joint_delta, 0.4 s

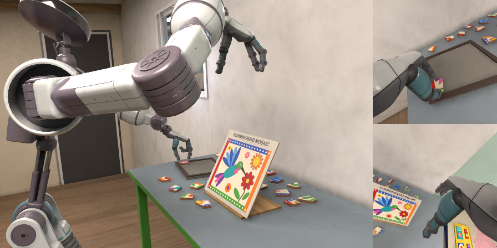R joints 107 54 -56 113 -107 101 -129, 648 -244 547, 0 0 -100, 100 0 0, 119, tips 21 -14 152, 30 130 154, 6 130 155. L joints 60 85 -70 107 63 -30 42, 601 502 58, 2 -20 -98, -100 -7 0, 25, tips 21 -27 153, 22 -89 155, 9 -54 93. Torso joints 531. Base. Camera 221 -1223 538, 23 96 -16, 97 -24 -6

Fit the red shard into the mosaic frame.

R500501500501500500500500 L505509503511541499445499t500500500i500501500m500500500 B500500500
